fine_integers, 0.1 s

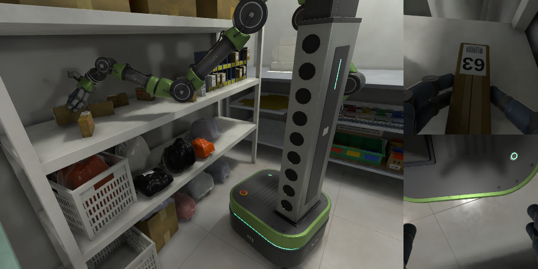R 32 -218 446, 0 0 -100, 100 0 0, 126, tips 0 -75 146, 12 74 147, -12 74 147. L 517 843 895, -15 73 -67, 98 21 0, 35, tips 0 26 145, 12 -25 147, -12 -25 147. Base. Camera -499 903 1114, 73 -54 -41, -61 -79 -6
3199,-21807,44573,22227,22200,-27,12610,0,-7485,14559,1152,7364,14674,-1151,7364,14674,51681,84332,89455,-15145,-18633,-6760,3479,0,2644,14510,1152,-2547,14665,-1152,-2542,14684,0,0,0

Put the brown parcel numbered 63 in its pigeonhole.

3193,-21837,44565,22230,22204,1,12610,0,-7483,14560,1152,7360,14675,-1151,7360,14675,49614,83325,92402,-14643,-18576,-6610,1985,0,1624,14231,1151,-1749,14476,-1152,-1649,14488,-12,-26,0
